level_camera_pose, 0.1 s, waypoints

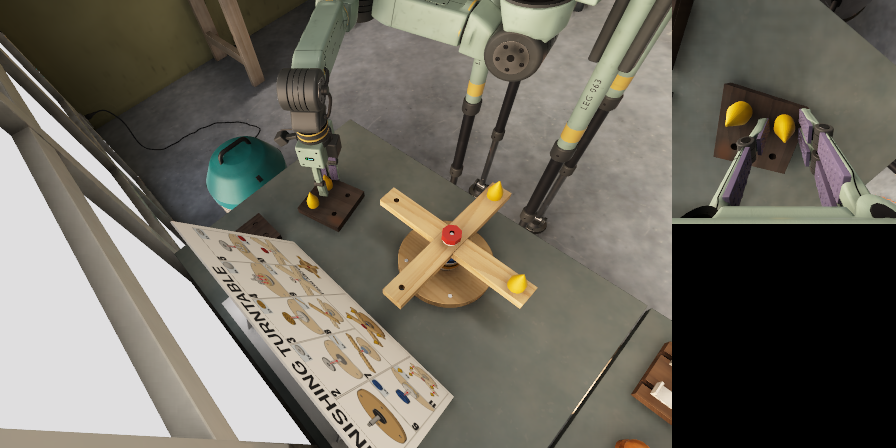R -111 622 512, 0 100 1, 27 -1 96, 37. Base. Camera 661, -12 84 53, 99 14 0
R472655378500600501527499596037 B500500500

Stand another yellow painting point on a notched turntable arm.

R472655378500600500527500596018
